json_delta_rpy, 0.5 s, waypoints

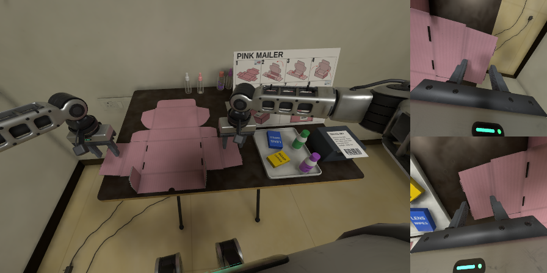R 439 -189 46, 0 0 -100, 12 99 0, 50. L 494 255 46, 0 0 -100, 12 99 0, 50. Base. Head -12 50. Camera 115 -16 512, 63 -13 -77, -21 -98 0

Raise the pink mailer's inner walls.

{"right": {"position": {"x": -2.0, "y": -15.0, "z": -26.8}, "rotation": {"roll": 7.6, "pitch": -1.2, "yaw": -0.1}}, "left": {"position": {"x": 2.0, "y": 15.9, "z": -27.2}, "rotation": {"roll": -7.7, "pitch": 0.8, "yaw": 0.0}}}
